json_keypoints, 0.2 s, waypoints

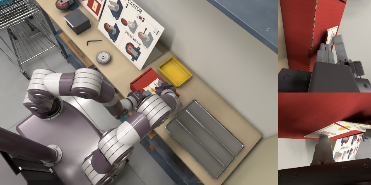R 556 -72 99, 45 66 -60, -83 56 0, 0. L 466 -66 97, 88 -5 -47, 47 -3 88, 0. Base. Camera 104 -296 1073, 31 25 -92, 71 -71 5
{"right": {"points": [502.7, -151.0, 170.9, 564.8, -77.1, 98.8, 548.2, -65.9, 98.8]}, "left": {"points": [360.1, -60.2, 153.3, 470.6, -66.7, 105.9, 461.1, -66.2, 88.0]}, "base": [0.0, 0.0, 0.000]}

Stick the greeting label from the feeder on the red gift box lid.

{"right": {"points": [501.4, -150.9, 166.2, 563.5, -77.2, 93.9, 546.8, -66.0, 94.0]}, "left": {"points": [360.0, -60.2, 153.3, 470.5, -66.8, 106.0, 461.1, -66.3, 88.2]}}
